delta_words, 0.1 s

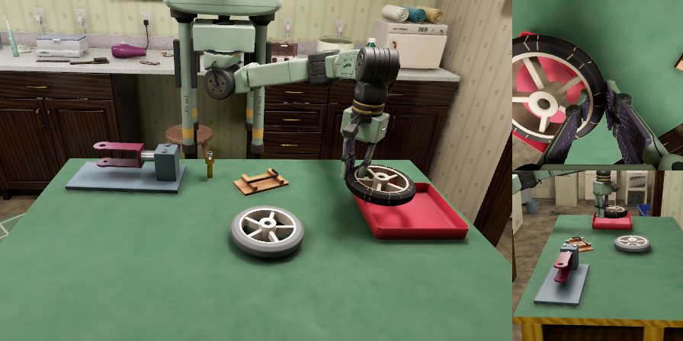R 246 399 742, -1 100 1, -78 -1 63, 20. Base. Camera 486, 2 48 88, 100 -4 0

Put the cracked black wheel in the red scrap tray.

R right 53 up 1 tipright 1 close 20 B500500500
